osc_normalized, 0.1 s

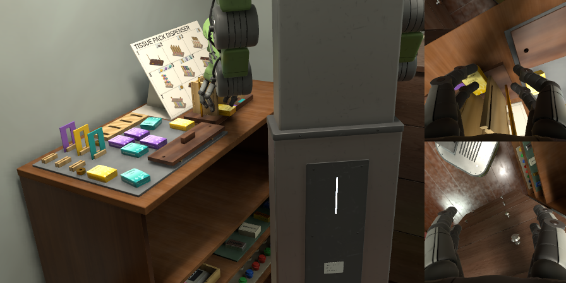R 368 -195 149, -1 0 -100, 87 50 0, 126, tips 18 -74 147, 18 74 147, -18 74 147, -18 -74 147. L 460 238 82, 8 4 -100, -52 86 -1, 60, tips 18 38 147, 18 -38 147, -18 -38 147, -18 38 147. Base. Camera -1165 267 672, 91 0 -41, -3 -100 -7

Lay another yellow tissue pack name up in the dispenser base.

[0.000, 0.000, 0.000, 0.000, 0.000, 0.000, -1.00, 0.000, 0.000, 0.000, 0.000, 0.000, 0.000, 0.000, 0.000, 0.000, 0.000, 0.000, 0.000, -0.042, 0.133, -0.004, 0.001, 0.002, -0.116, 0.06, 0.000, 0.000, 0.000, 0.000, 0.000, 0.000, 0.000, 0.000, 0.000, 0.000, 0.000, 0.000, 0.000, 0.000, 0.000]
